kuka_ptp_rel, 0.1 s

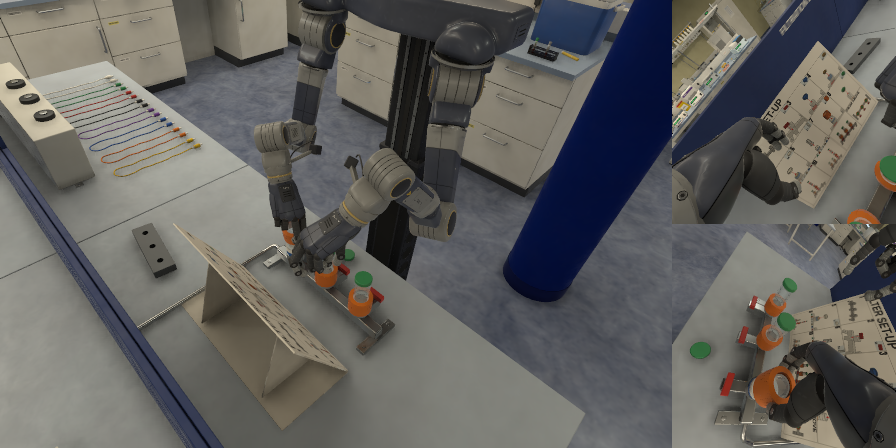R joints -8 21 -24 97 25 -92 -31, 397 29 167, -5 -14 -99, 34 93 -15, 51, tips 17 14 125, 23 80 125, 7 80 126, -10 43 56, -22 42 51. L joints 35 34 -24 104 35 -100 -19, 501 239 282, 0 0 -100, -90 44 0, 56, tips 15 -11 124, 24 -82 126, 6 -82 125, -10 -40 66, -22 -39 59. Torso joints 765. Base. Camera 874 628 895, -53 -50 -68, -71 70 4

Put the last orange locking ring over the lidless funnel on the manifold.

R: PTP_REL {A1 0.00, A2 -0.26, A3 -0.07, A4 0.12, A5 -0.12, A6 0.14, A7 -0.01}
R: GRIP(36.1)
L: PTP_REL {A1 0.02, A2 -0.02, A3 0.01, A4 0.05, A5 0.01, A6 -0.03, A7 0.00}
L: GRIP(56.2)
